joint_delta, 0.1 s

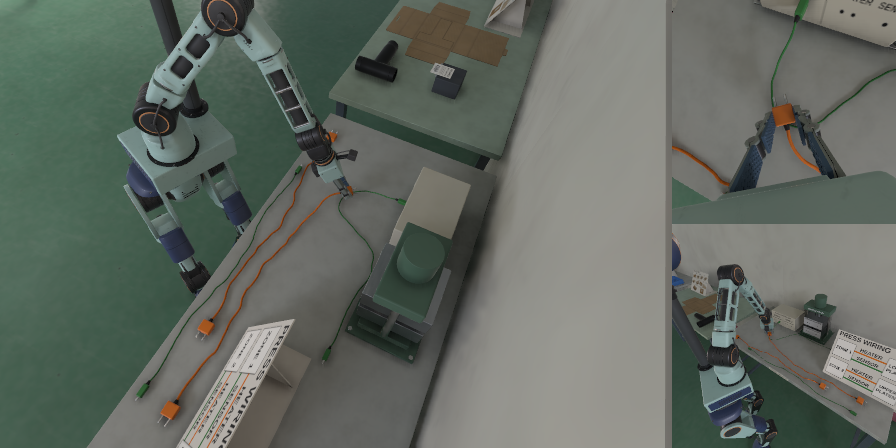R joints -53 34 -14 121 -96 -15 82, 399 369 62, 20 36 -91, 87 -49 0, 33. Torso joints 381. Base. Camera 923 -223 1071, -37 40 -84, 66 74 6

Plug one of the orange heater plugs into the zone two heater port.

R432530429451426515736467 B500500500
